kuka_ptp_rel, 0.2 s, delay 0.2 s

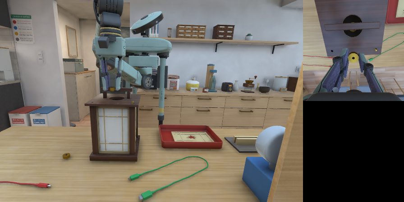R joints 31 111 -73 57 100 -115 -153, 822 -4 1085, 0 0 -100, -8 100 0, 24. Torso joints 613. Base. Camera 1322 183 1159, -97 -10 -24, -11 99 3

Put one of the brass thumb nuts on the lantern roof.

PTP_REL {A1 -1.34, A2 0.35, A3 -0.22, A4 0.16, A5 0.62, A6 0.36, A7 -2.93}
GRIP(0.2)
